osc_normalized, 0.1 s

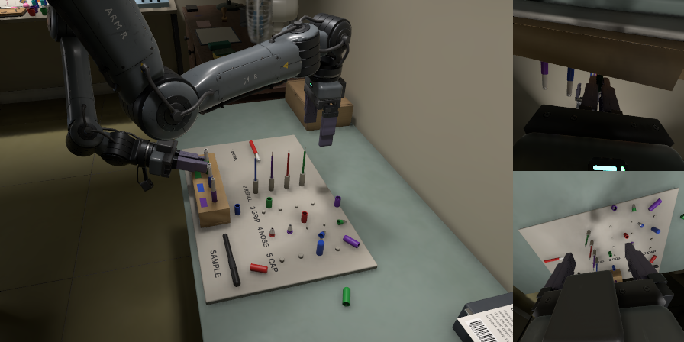R 462 -37 983, 0 0 -100, 0 -100 0, 94. L 200 39 867, 95 -21 -21, 22 98 0, 11. Base. Camera 176 -724 1409, 17 78 -60, 98 -20 0

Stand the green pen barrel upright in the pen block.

[0.000, 0.000, 0.000, 0.000, 0.000, 0.000, -1.00, 0.000, -0.003, -0.007, 0.000, 0.000, 0.000, 1.00, 0.000, 0.000, 0.000]
